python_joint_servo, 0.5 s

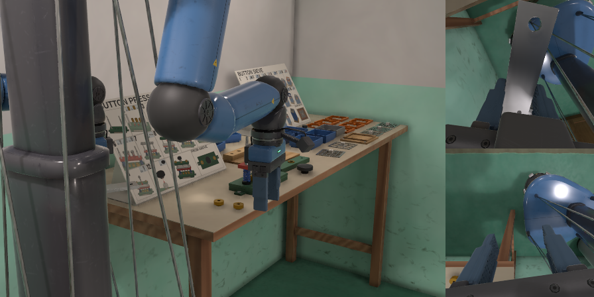R joints -1 -29 123 0 -93 -94, 255 -211 118, 0 -1 -100, -100 -9 0, 62. L joints -12 -42 125 0 -84 -23, 175 198 101, 0 0 -100, -57 -82 0, 40. Torso joints 829. Base. Camera -728 -666 502, 84 48 -25, 50 -87 0
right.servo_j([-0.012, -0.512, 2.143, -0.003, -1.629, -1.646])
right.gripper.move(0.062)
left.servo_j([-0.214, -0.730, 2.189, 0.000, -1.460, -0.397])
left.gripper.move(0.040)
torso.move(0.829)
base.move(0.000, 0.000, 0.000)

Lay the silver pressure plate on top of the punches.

right.servo_j([-0.011, -0.511, 2.142, -0.003, -1.628, -1.647])
left.servo_j([-0.217, -0.731, 2.193, 0.000, -1.461, -0.395])
left.gripper.move(0.029)
base.move(0.003, -0.048, 0.147)
